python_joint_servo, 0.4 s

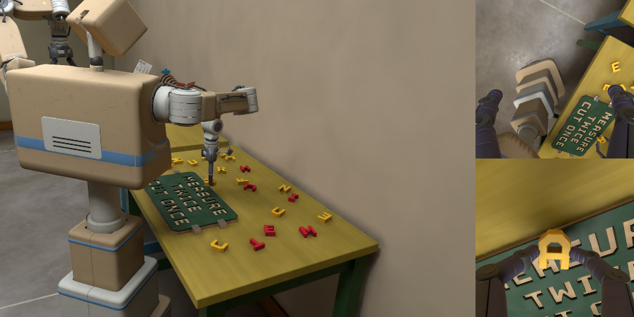R joints 87 24 -106 86 -72 -2 -48, 409 -219 48, 0 0 -100, -94 -34 0, 34, tips 0 -26 146, 0 25 146. L joints 165 37 -145 102 -85 51 -69, 321 384 402, 0 0 -100, 95 -31 0, 126, tips 0 75 146, 0 -74 147. Torso joints 588. Base. Camera -952 -719 701, 90 26 -36, 29 -95 5
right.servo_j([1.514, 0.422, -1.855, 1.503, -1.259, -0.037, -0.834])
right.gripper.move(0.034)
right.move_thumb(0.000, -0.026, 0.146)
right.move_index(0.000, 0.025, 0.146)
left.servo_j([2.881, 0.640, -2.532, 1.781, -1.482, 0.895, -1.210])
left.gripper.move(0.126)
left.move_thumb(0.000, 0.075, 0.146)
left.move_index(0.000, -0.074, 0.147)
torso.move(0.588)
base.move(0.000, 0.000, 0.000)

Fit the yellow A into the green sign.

right.servo_j([1.501, 0.252, -1.912, 1.415, -1.199, -0.015, -1.168])
right.gripper.move(0.019)
right.move_thumb(0.000, -0.013, 0.142)
right.move_index(0.000, 0.006, 0.140)
